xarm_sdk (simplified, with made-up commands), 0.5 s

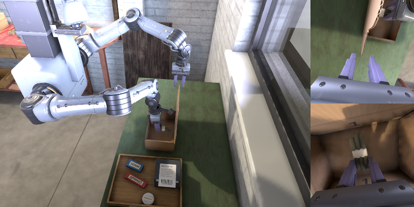R 504 7 57, 15 0 -99, 1 -100 1, 33. L 601 185 235, -3 -14 -99, -100 -1 3, 33. Base. Camera 586 -842 1000, -9 74 -67, 99 11 0
right.set_servo_cartesian([504.4, 7.4, 57.4, 179.7, -8.5, 0.5])
right.set_gripper_position(297)
left.set_servo_cartesian([601.3, 185.0, 235.1, 178.2, -8.3, -89.0])
left.set_gripper_position(298)
base.move(0.0, 0.0, 0.0)

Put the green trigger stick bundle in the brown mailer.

right.set_servo_cartesian([505.8, 5.8, 19.0, 179.8, -9.1, 0.5])
right.set_gripper_position(432)
left.set_servo_cartesian([601.5, 186.0, 234.8, 178.5, -8.2, -89.4])
base.move(-0.1, 0.0, 0.0)
